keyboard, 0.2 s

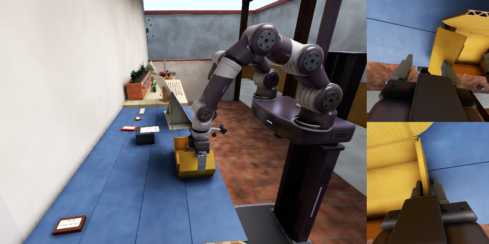R 23 530 925, -54 84 -3, -10 -3 99, 30. L 58 428 613, -1 99 10, -9 -10 99, 76. Base. Camera 1344, -1 39 92, 100 1 0

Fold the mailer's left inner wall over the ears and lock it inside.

L> a3 f7 w30
